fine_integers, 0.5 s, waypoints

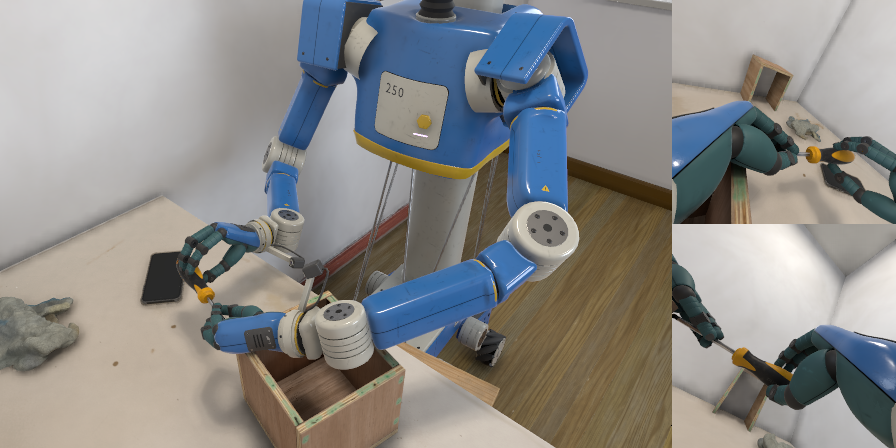R 631 -107 856, 94 -4 -33, 32 -13 94, 24, tips 15 27 124, 24 66 125, 6 67 125. L 670 1 859, -28 -88 -38, -95 31 -2, 0, tips 15 -40 124, 24 -48 125, 6 -52 125. Base. Camera 1004 483 1443, -64 -49 -59, -61 79 0
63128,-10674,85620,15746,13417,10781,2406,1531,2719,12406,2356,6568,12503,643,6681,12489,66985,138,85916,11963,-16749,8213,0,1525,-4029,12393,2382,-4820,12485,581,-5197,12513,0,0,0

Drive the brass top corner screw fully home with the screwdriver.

63586,-10480,85879,18468,15044,9510,906,1736,5213,11517,2170,5264,12102,533,5378,11989,66857,52,85248,11816,-16335,8290,923,1527,-3592,12409,2484,-6030,12603,608,-5981,12551,10,11,2
